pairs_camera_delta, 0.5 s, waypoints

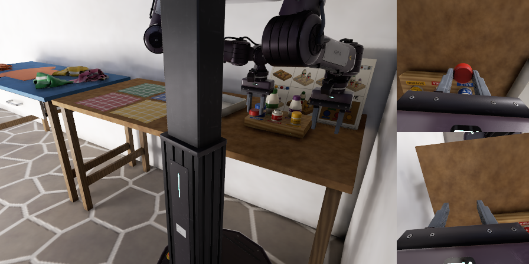R 408 -15 834, 1 91 41, -83 -22 51, 58. L 219 -85 1001, 0 91 41, -83 -23 51, 39. Base. Camera 1232, -1 -91 -41

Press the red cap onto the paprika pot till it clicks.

R: position x=+0 y=+0 z=+0 rotation rx=-0.3 ry=-0.1 rz=+0.1 | L: position x=+77 y=-17 z=+18 rotation rx=-0.3 ry=+0.2 rz=-0.2 grip=-39 | base forward=+0 left=+0 turn_left=+0.0
